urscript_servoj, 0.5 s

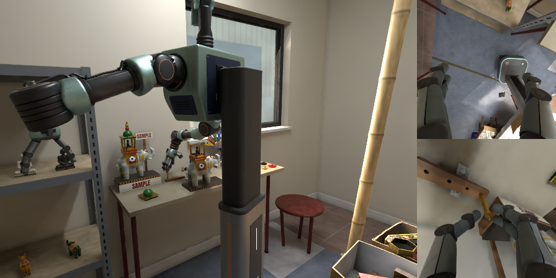R joints 32 12 47 29 -70 -117, 620 -294 87, 22 26 -94, -25 95 20, 20, tips 0 -19 146, 12 18 147, -12 18 146. L joints 0 72 114 -106 97 -67, 407 448 339, 1 -1 -100, 0 -100 1, 126, tips 0 75 145, 12 -74 147, -12 -74 147. Torso joints 887. Base. Camera -504 744 550, 59 -79 -17, -81 -59 -2
servoj([0.5669, 0.2125, 0.8158, 0.4998, -1.2169, -2.0350]) # right
rq_move(215) # right
set_thumb([0.000, -0.019, 0.146]) # right
set_index([0.012, 0.018, 0.147]) # right
set_middle([-0.012, 0.018, 0.146]) # right
servoj([0.0051, 1.2597, 1.9818, -1.8551, 1.6872, -1.1756]) # left
rq_move(0) # left
set_thumb([0.000, 0.075, 0.145]) # left
set_index([0.012, -0.074, 0.147]) # left
set_middle([-0.012, -0.074, 0.147]) # left
set_torso([0.887])
set_base([0.000, 0.000, 0.0000])

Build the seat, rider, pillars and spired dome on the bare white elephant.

servoj([0.5667, 0.2121, 0.8127, 0.4991, -1.2126, -2.0365]) # right
rq_move(234) # right
set_thumb([0.000, -0.014, 0.146]) # right
set_index([0.012, 0.012, 0.147]) # right
set_middle([-0.012, 0.014, 0.147]) # right
set_base([0.000, 0.000, 0.0001])
